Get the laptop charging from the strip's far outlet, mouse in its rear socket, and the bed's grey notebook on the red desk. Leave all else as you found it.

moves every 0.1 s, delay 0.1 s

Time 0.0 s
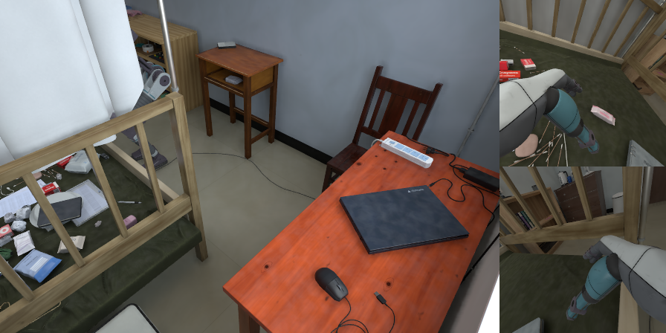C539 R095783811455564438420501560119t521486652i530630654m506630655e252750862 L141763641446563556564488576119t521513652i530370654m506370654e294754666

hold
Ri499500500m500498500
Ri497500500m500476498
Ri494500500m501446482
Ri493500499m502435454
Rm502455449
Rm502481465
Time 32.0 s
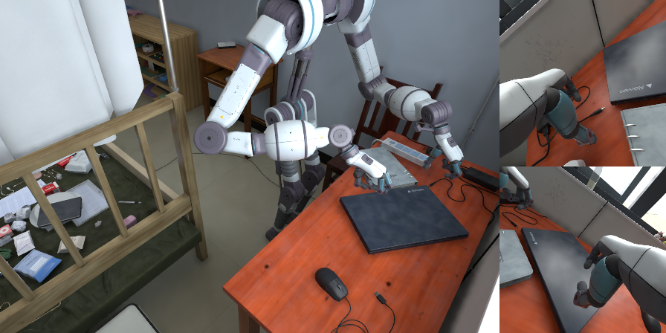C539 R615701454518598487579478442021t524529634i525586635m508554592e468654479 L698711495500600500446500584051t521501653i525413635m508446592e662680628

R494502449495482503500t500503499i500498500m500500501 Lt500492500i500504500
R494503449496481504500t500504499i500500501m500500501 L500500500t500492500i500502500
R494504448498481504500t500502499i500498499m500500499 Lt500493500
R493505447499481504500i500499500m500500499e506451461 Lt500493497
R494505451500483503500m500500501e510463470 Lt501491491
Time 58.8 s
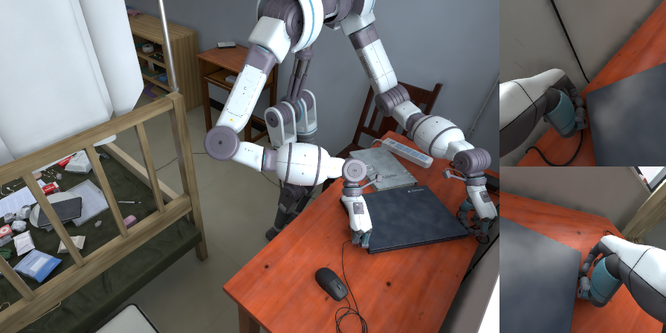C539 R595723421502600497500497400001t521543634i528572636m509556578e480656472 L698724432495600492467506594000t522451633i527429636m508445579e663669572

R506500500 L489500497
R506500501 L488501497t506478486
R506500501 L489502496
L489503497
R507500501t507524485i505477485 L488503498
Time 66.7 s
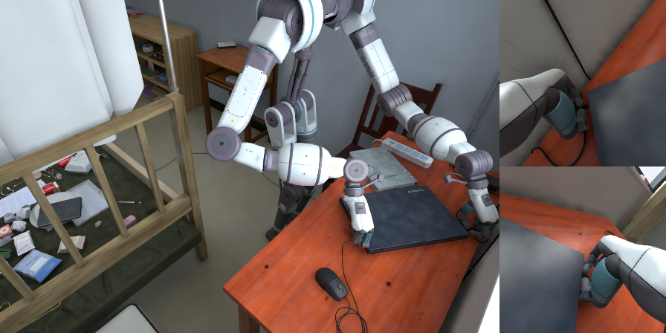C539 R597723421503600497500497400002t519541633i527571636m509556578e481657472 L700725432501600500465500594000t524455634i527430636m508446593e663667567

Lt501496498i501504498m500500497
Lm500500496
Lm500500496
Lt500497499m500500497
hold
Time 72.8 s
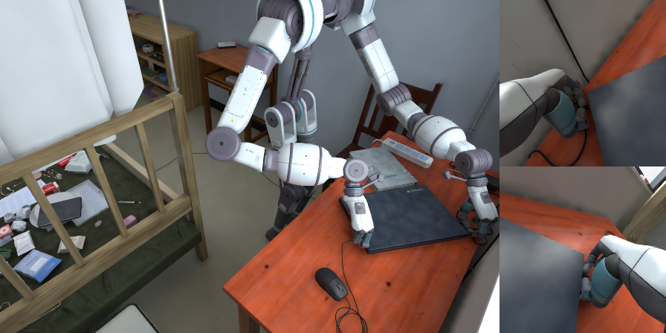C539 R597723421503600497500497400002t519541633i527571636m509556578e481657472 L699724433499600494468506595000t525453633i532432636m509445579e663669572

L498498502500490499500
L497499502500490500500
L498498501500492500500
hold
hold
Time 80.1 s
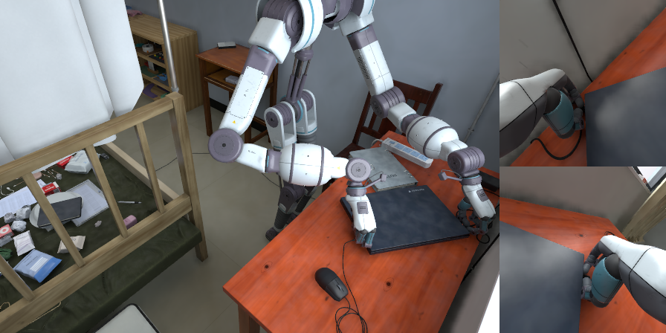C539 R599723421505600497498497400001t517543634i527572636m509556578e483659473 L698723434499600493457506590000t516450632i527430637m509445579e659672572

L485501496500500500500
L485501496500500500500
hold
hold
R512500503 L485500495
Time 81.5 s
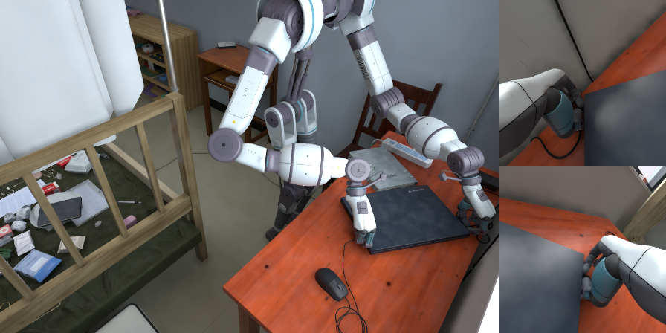C539 R599723421505600497499497400001t517543634i527572637m509556578e483659473 L697723433499600493455506589000t515451633i527429638m509445579e658672572

R503500501t507514493i501486492 L502492500t500501499i500499499
Rt504513493i497488493 L503489500t501503500i500498499
L504488501t503507500i500495498m500501503
Ri502488493 L508486502500503500500t506510501i500492499m500500507
Rt507513494 L512483502500506500500t506511501i499492499m500500507
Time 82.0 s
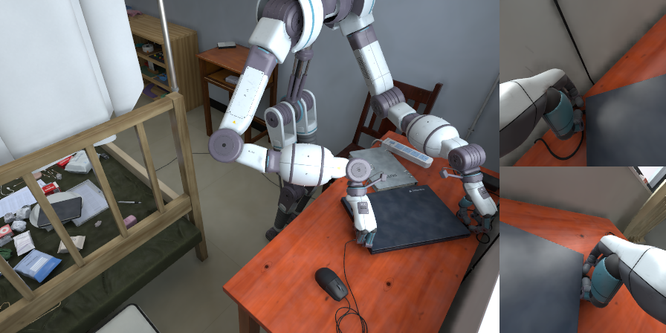C539 R600723421505600497499497400001t518542634i527571636m509556578e483659473 L698718433499600493456506589001t517456632i527425636m509445581e660671572

Rt507512494 L517483502500509500500t505508501m500500508
L518486502500511500500m500500506
Ri502489494 L517489502500511500500t502502500m500500505
Rt506512494 L513492501500508500500
L507496501500504500500
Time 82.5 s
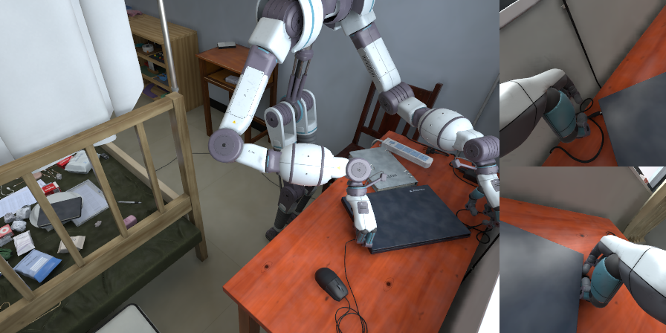C539 R600723422505600497499497400001t519542634i527571636m509556578e483659473 L706711434499600493472506596013t523466633i526419635m509445592e669666573

Lm500500501
Li499497500
hold
L501500499t501498500i500501500
L499503498500497501500i499500500
L497507497500495501500t500497499i500502499m500500499
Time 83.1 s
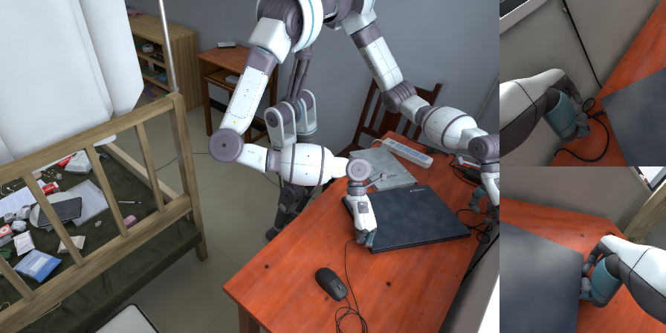C539 R600723422505600497499497400001t519542634i527571636m509556578e483660473 L706710435499600493474507596011t524465633i526421635m509445593e670665573

L494513497500493501500t501494498i501505498m500500496
L492516497501492501500t501491497i502509497
L491518497501493500500t501492497m500500496
L492518498500495500500t501493498i501506498m500500496
L496519500t499505503i498493503m500500504
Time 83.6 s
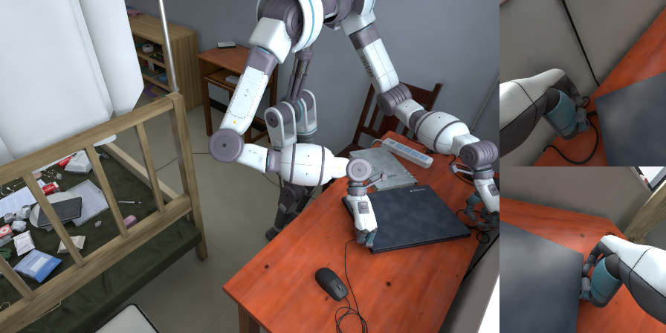C539 R600723422505600497499497400001t519542634i527571636m509556578e483660473 L703718433499600493463506593000t526454630i528430632m509445587e664669572

L499518500
L500515500m500500505
L500511500
Rt504512494 L500506500
hold
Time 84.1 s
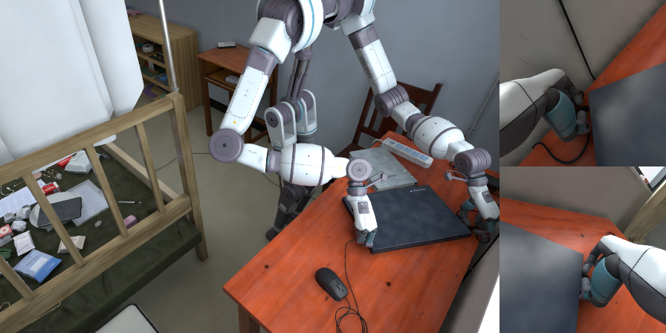C539 R600723422505600497499497400001t519542634i527571636m509556578e483660473 L702724433499600493462506592007t524461633i526422635m509445593e662669571

hold
Lt500501501
Lt500498501i500501500
R500501499500501500500 Lt500496501i500505500
L500502500
Lt501497499i501503499
Lt501490496i501508496m500500497
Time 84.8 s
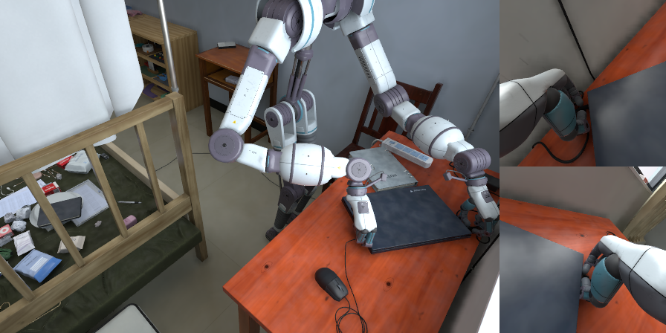C539 R600723422505600497499497400001t519542634i527571636m509556578e483660473 L702724434499600493462506592002t524459633i527426635m509445593e662670571

L501501499t501499499i501503499m499500500
Lt501494498i501507497m500500498
L500501500t501497499i501505498m500500496
Lt500499500i500502500
R500500500 Lt500500501m500500497
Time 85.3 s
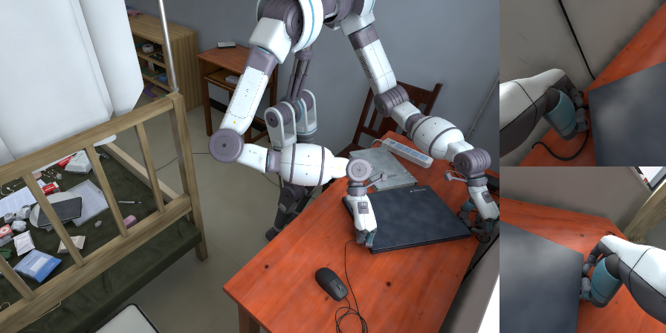C539 R600723422505600497499498400002t519542634i527571636m509556578e483660473 L702725433499600493462506592000t525455631i528430633m509445588e662670571

Lt500499501
L500502500i500503499m500500498
Lm500500498
Lm500500497
L500503500i500502500
Rt503512494 Lt500500501i500501500m500500499
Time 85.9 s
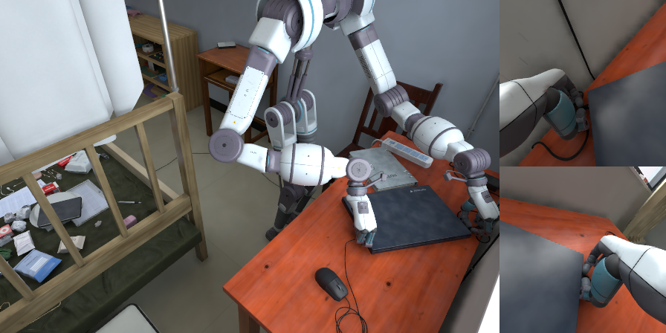C539 R600723422505600497499497400001t519542634i527571636m509556578e483660473 L702725433499600493462506592000t524455632i527430635m509445584e662670571

Lm500500501
Li500501500m500500502
Lt500499500i500502499m500500503
L500502500t501495498i501507497
Lt501494498m500500501
Li501507497m500500499
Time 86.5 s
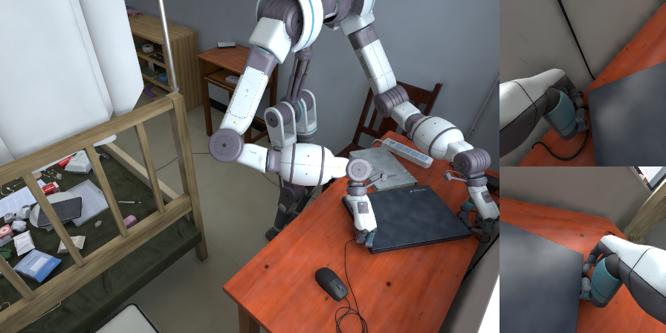C539 R600723422505600497499497400001t519542634i527571636m509556578e483660473 L702725433499600493462506592000t524455632i527431635m509445586e662670571

Lt501493498i501507497m500500498
Lt501492497i501508496
hold
Rt507514493i503487493 L500502500500499500500t502491497i502509496m500500499
R503500500t507517491i503484490 L498501500500498500500i502509495
R506501500t507518491 L495501499500497500500t502490496i502510495m500500498
R509500501t506519490i501483490 L493500498500497500500
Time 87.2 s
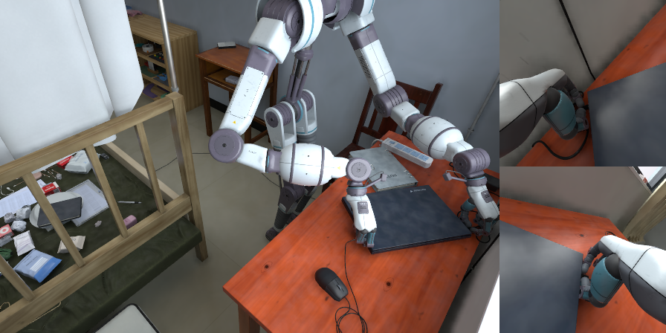C539 R599723421505600497498497400001t521542634i532570636m509556578e484660473 L702724434499600493460506591000t523454632i528431635m509445584e661670571

L493500497499497500500t502489495i502512493
R508501502500500500500 L494500498499497500500
R506501502 L494500498500497500500t504488495i503513493m500499499
R507500501 L493500498
R507500501 L492501498500498500500t505487494i502514492m500500498
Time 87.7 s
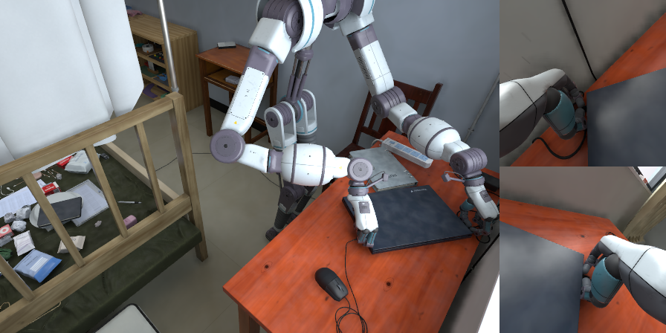C539 R601723422505600497498497400001t517542634i527571637m509556578e485661473 L701724433500600492455507589000t521452633i532432635m509445582e659671571

R507500502 Lt506486493i499514492
R507500502 L493501498i500515491
R508500502 L493501498
R508500502 L493501498
R508500502500500499500 L492501498500501501500t508485492m500499499
R508500502 Lt507485492i503517490
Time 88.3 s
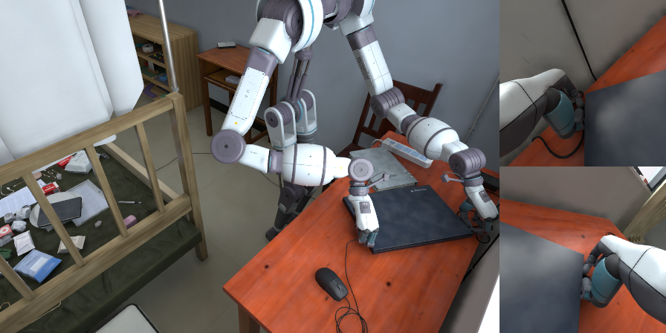C539 R601723422505600497498497400001t517542634i527571637m509556578e485661473 L701724433500600492454507588000t519452632i527432636m509445580e658672571

hold
hold
hold
hold
R503500502 L496501499
R500500501t507514493i503487492 L499501499t506489494i501513492m500500499
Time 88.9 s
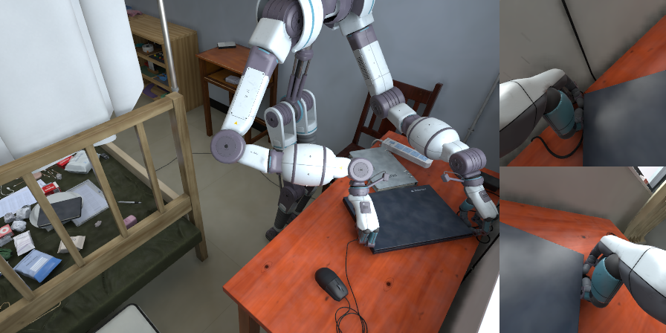C539 R602723422506600497499497400001t517542634i527571637m509556578e485661473 L700724433499600492454506588000t519452633i530432636m509444580e658672571

R499500501500500500500t502505498i501495498 Lt502496498i500505498
Rt499500500i500501500 Lt499500500i499500500m500500501
Rt499499500i499501500 Lt499500500i499499500m500500501
Ri499502500 L499501500t500501500i500499500
Rt500498500 Li501499500
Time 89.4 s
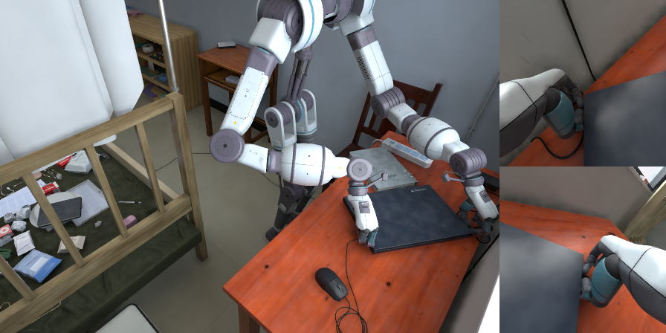C539 R601723422506600497499497400002t517542634i527572637m509556578e484661473 L700724433499600492454506589000t519453633i529431636m509444580e658671571

Rt500495500i499504500 Lt501503500i501497500
Rt502492500i499508499m500499504 Lt502508500i499493499m500501504
Rt506489500i499512498m500498509 Lt504512500i497490499m500501508
Rt507490501i499508499m500498509 Lt506516500i497490499m500501509
Rt509492500i500502500m500500508 Lt507515501i497494500m500500507
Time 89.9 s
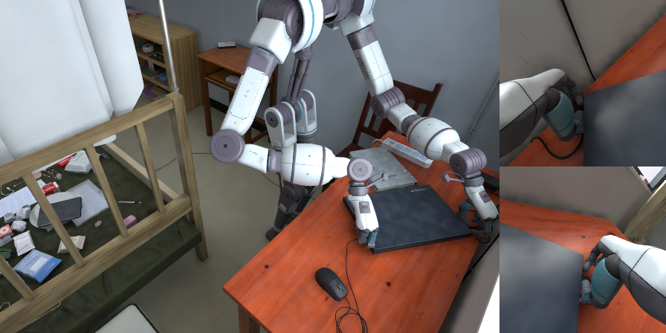C539 R601722421506600497499497400014t518534633i526583635m509554585e484660473 L701724433499600492454506589006t520460632i528422635m509445586e659671571

Rt509494500m500500505 Lt508512501m500500505
Rt510495500m500500504
Rt510497499i500499500 Lt509507501
Rt511497499 Lm500500501
Rt511498500 Lt509506501
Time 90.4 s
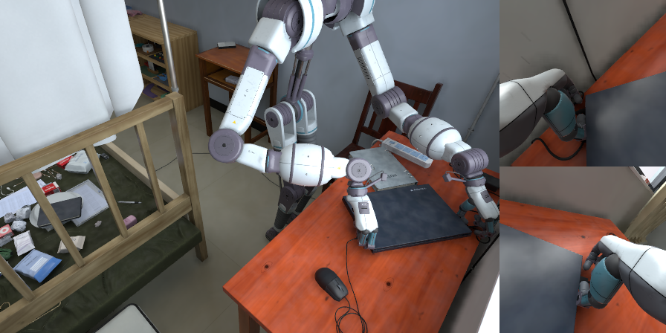C539 R601722421506600498500498400016t521531631i526582635m509554592e483659473 L701724433498600493456506589016t522468631i526418635m509446592e660671571

Lt509505501
Rt511499501
Lt509504501
Lt509504500
Rt511500501 Lt510503500
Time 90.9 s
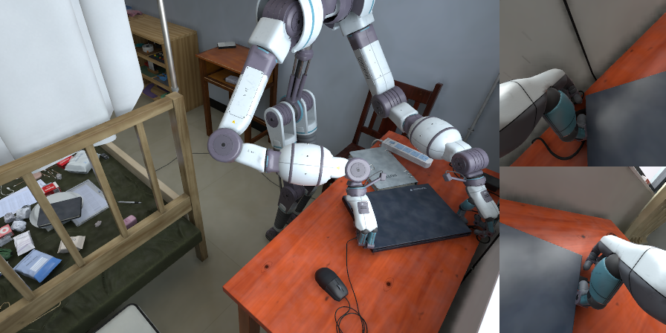C539 R600722422506600498501497400016t523532632i526582635m509554593e482659473 L702724434498600492456506590016t523468631i526418635m509446593e660671571

hold
R505501501t511500501 Lt510503501
Rt511499502
hold
Rt512499501 Lt510504500
hold
R505501501t512500500 Lt510505500
Lt510505501
hold
Lt510505501
hold
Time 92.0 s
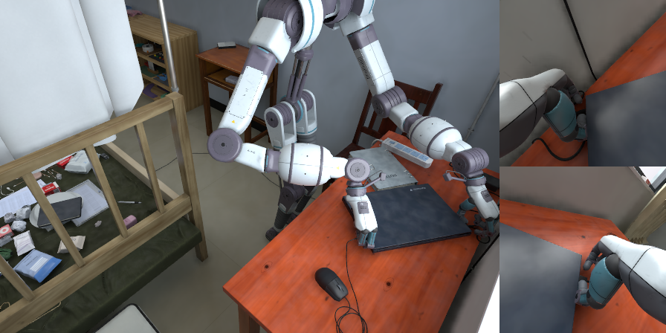C539 R600722421506600498501497400015t524533633i526582635m509554593e482659473 L702724434498600492457506590018t523470631i526418635m509446593e660671571

Rt511500499 Lt510505501
Rt511501499 Lt510505501
Lt510505501
Lt510505501
Lt510506500
hold
Rt511499500
Lt510506501
hold
Lt510506501
Rt511498501
Lt510506501
Lt510506501
hold
Lt510506501
hold
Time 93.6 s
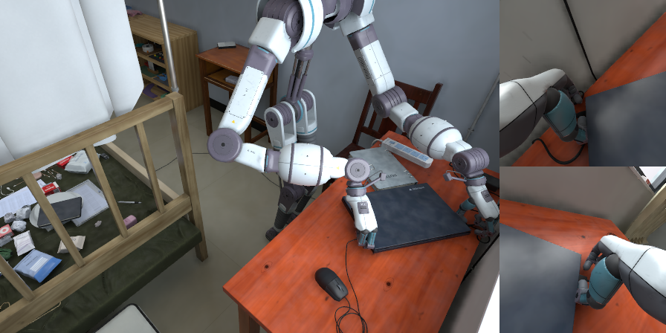C539 R600722421506600498501498400014t524533633i526582635m509554593e482659473 L702724434498600492457506590022t522474632i526418635m509446593e660671571

Lt510504501
Lt510506501
R505500502 L493500498t510504500
R504497501 L494497498t510506501
R503492501 L496491499t510504500
R502482501t511498500 L497481499t510506501e502499501
R502473501 L497470500t509504500e513494505
R501465501t502499500 L495462507t508504501e518493512
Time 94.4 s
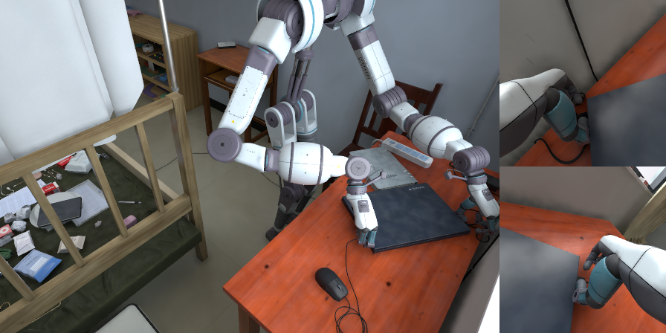C539 R601717421507600497500497400016t533532634i526582635m509554593e482658471 L702719434498600491456507590025t527477632i526418635m509446593e663670573

R499464500t492502500 L496464517t498495500e525493521
R499475500t490503500 L497476514t494490502e520494517
Lt494489501e511496507
Lt496492500
hold
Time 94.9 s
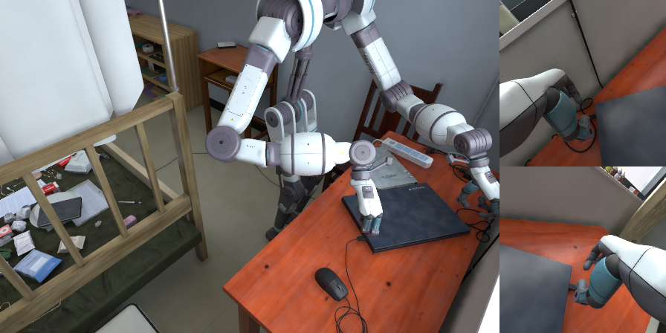C539 R600706422506600497499497400014t525534633i526582635m509554593e482656469 L700707439499600492454507589017t525469634i526417635m509446593e670668579

hold
hold
R500500501 L500500501
R500499500
hold
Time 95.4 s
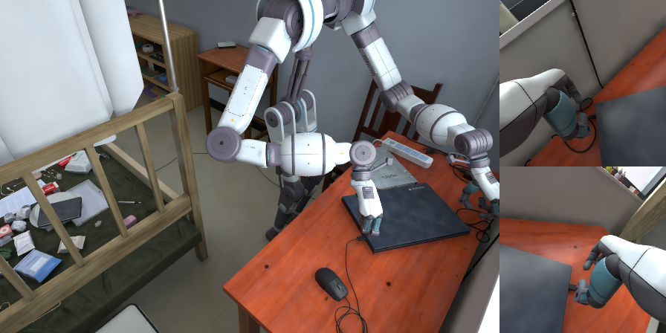C539 R600706422506600497499497400013t524534633i526582635m509554593e482656469 L700707438499600492454506589014t524466633i526417635m509446593e671668579

L500500500
hold
hold
L500496507
L498493514
L497488523
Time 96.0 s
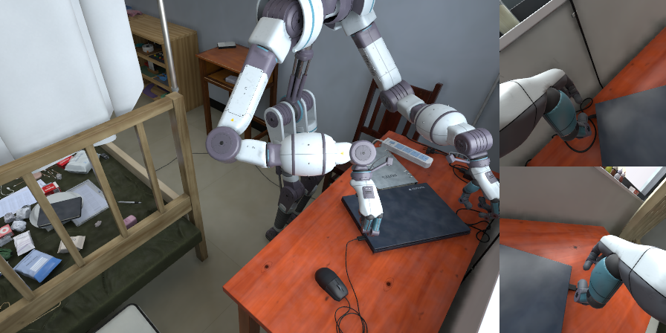C539 R600705421506600497499497400013t524534633i526582635m509554593e482656469 L700705441499600492454507589014t524466633i526417635m509446593e671668581

R500500501 L496485529
L496483532
L496484531
L497487525
L497491518
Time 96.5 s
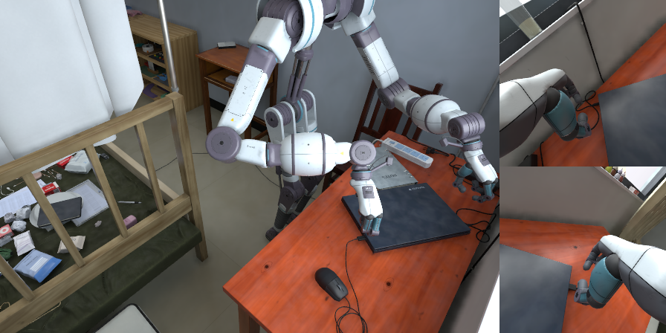C539 R600705422506600497499497400013t524534633i526582635m509554593e482656469 L699698455499600492454507589014t524466633i526417635m509446593e673671595

L498496510
hold
hold
hold
hold
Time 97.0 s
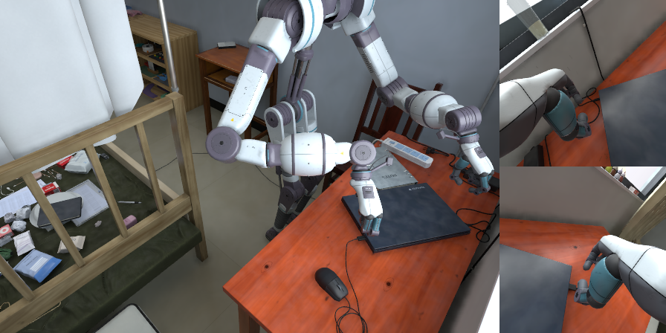C539 R600705422506600497499497400013t524534633i526582635m509554593e482656469 L698696458499600492454507589014t524466633i526417635m509446593e674671597

hold
Lt501503504i499495507
Lt501516516i497481517
Lt500530520i496465517
Lt500539513i498466509
Lt498531502i500476500
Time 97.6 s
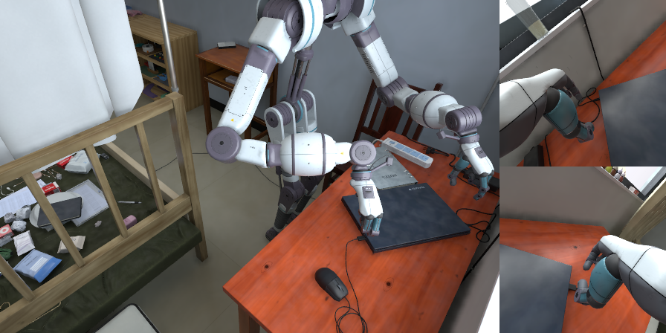C539 R600705422506600497499497400013t524534633i526582635m509554593e482656469 L698696458499600492454506589063t524497654i521381655m509446593e674671597

Lt497517498
hold
hold
Ri500501500
Rt516507503i499510504m500501507
Rt544528499i500540511m498513538
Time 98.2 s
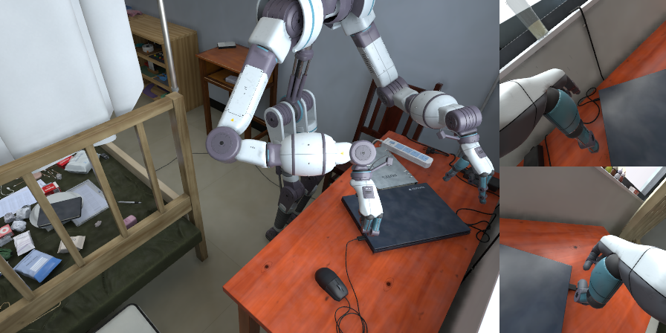C539 R600705422506600497499497400013t525535634i526583636m509554593e482656469 L698696458499600492454506589084t521513652i522372653m509446593e674671597

Rt556550485i502575497m496566561
Rt542565468i511575481m498619533
Rt507565459i511548475m500616489
Rt488546468i509518485
Rt490521482m501513490
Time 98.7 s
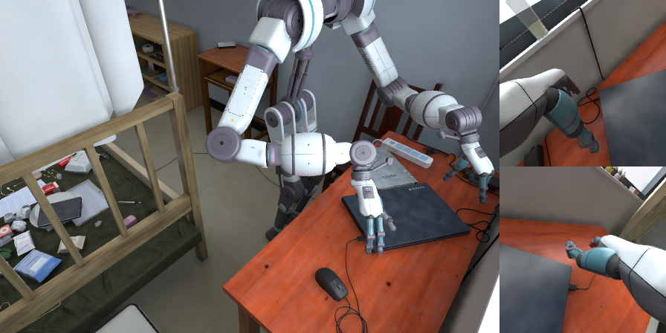C539 R600705422506600497499497400041t586614600i535673624m506679637e482656469 L698696458499600492454506589084t521513652i522372653m509446593e674671597

Rt493504499i497488512m500492507
Rt495483513i489453532m499441526
Rt486464518i489412534m500391501
Rt473450510i494411518m502393459
Rt462450496i500435500m503437442
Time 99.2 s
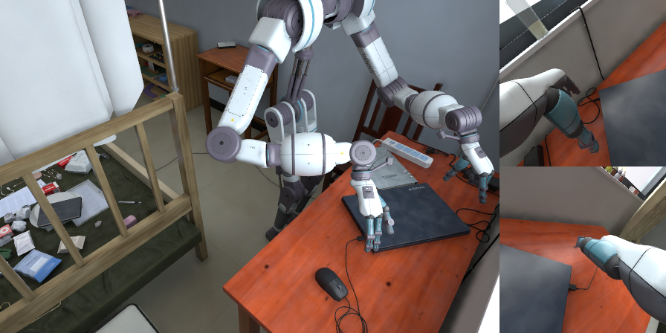C539 R600705422506600497499497400000t565601607i525608658m505591647e482656469 L698696458499600492454506589084t521513652i522372653m509446593e674671597

Rt473465493i501469495
Rt486483495m501496488
Rt491496495m501500493
Rt497499497
Rt498498498m500500497
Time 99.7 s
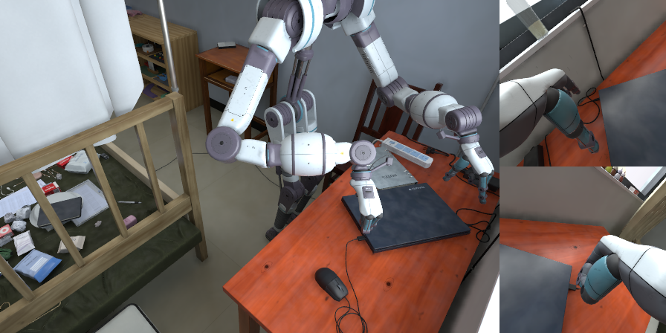C539 R600705422506600497499497400000t533556603i525564655m509555594e482656469 L698696458499600492454506589084t521513652i522372653m509446593e674671597

Rt498499498i501496499
Rt498500498 Lt500497501i500501500
R502499507500498500500t499501498 L502499505500502500500t500492501i499504501
R506498517499496499500t499501498 L503497512500505500500t500489501i499506501
R512497530497492497500t499501499 L506495523501509501500t500488500i500506500
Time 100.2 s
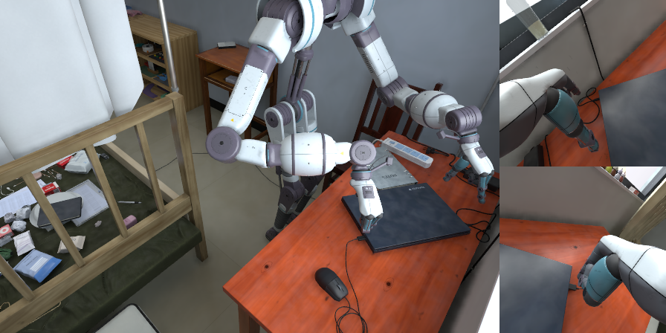C539 R601705423506600497501497400000t531554601i526561654m508554593e482656469 L698696460499600492456506590075t522507653i522378655m509446593e675671600

R517496543496489496500e495503507 L508493533502513501500t500489500i500506499
R519495550496487496500 L510491539502515501500t500490500i500504498
R520495551496486495500 L510491540502515502500t500490500
R520497551496486495500 L509492539502516502500t500489500i500504499
R520496550495486495500e500508510 L509492539502516502500t500489500i500507500
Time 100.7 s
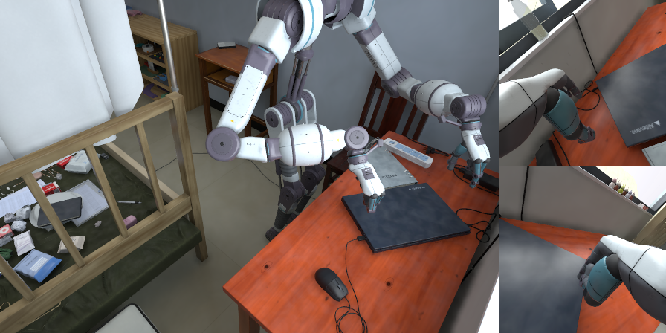C539 R611703446514599492521489403000t530555600i526561654m508554593e480660475 L702692477497600496478503598053t522490653i522388655m509446593e685664617

R520496550496486495500e502508509 L509492539502516502500t500490500i500509500
R520495550496486495500e503509510 L509492540502516502500t500492500i500510500
R520496551496486495500e504511512 L509492540502516502500t500499500i500510500
R520495551496486495500e506512512 L509491539502516502500t500499500i500505500
R520496551496486495500e507512513 L508493534503514502500t500499500i500505500
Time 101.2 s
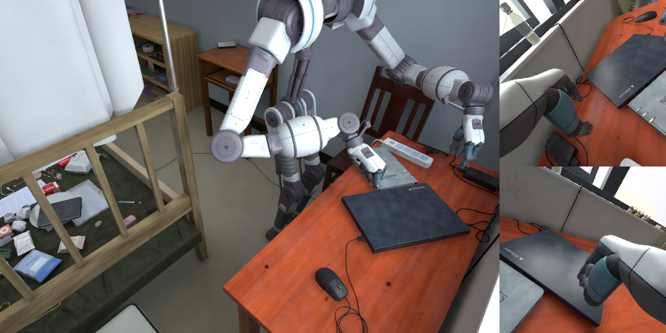C539 R622700473525596488543478413000t530555600i526561654m508554593e483665481 L707688498495600500507500600035t522479653i522403655m509446593e693654634

R520496549496486495500e508512513 L506495527502511501500t500497500
R520495549496486495500e509512513 L505496516501507501500t500488498i501513498m500500497
R519497550496486496500e510512512 Lt500500499i500501500m499500500
R520496550496486495500e512512512 L501499501t500503500m500500501
R520495549496486495500e512512512
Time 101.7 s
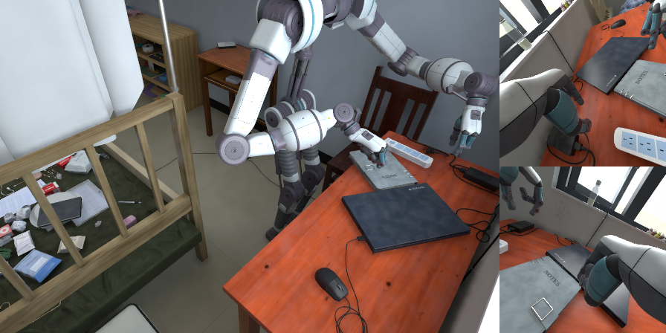C539 R633698499535593487561467428000t530555600i526561654m508554593e489672488 L709686508494600502521499598026t522474652i522410654m508446592e696651639

R517497543497488496500e511511510 Lt500502501
R514497533498490497500 L500500500
R508499520499494498500
R503499508
R500500502501499499500
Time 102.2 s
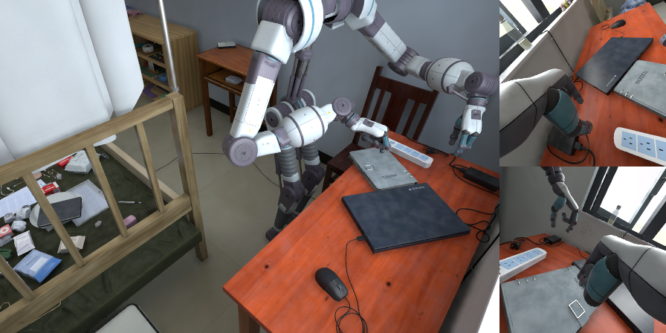C539 R640696516542590489570460441000t530555600i526561654m508554593e493676492 L709686508494600503521499598031t521477653i522407655m509446593e696651639

hold
hold
hold
hold
L498502500501501501500e503496500
L496504500501503502500e506493499
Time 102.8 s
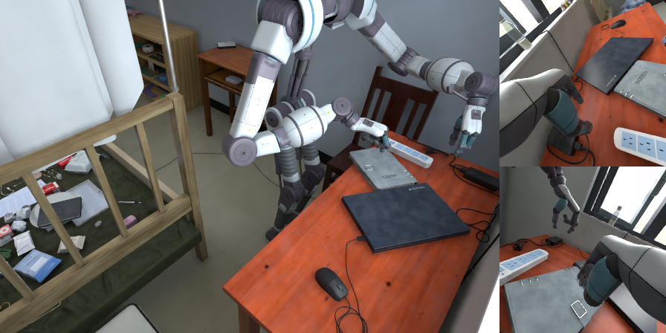C539 R640696516543590490570460441000t530555600i526561654m508554593e493676491 L709686508494600503521498598031t521477653i522407655m509446593e696650639

L494507500502506502500e508491498
L492510501503508503500e510489496
L491511502503509505500e513485496
L492513505503509506500e515481496
L493515508504510507500e516478497
